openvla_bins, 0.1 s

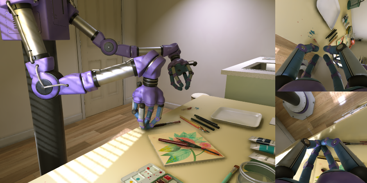R 32 142 869, -9 94 34, 90 22 -37, 3, tips 0 -11 177, 12 -2 178, -2 12 178, -12 2 178. L 262 -33 1151, 15 85 -51, 69 -46 -56, 29, tips 0 24 178, 24 0 178, 0 -24 179, -24 0 179. Camera 1117, 0 -97 -25

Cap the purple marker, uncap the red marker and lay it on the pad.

130 128 129 128 128 128 0 128 128 128 128 128 128 128 128 128 128 128 128 128 128 128 128 128 128 38 128 128 128 128 128 128 128 128 128 128 128 128
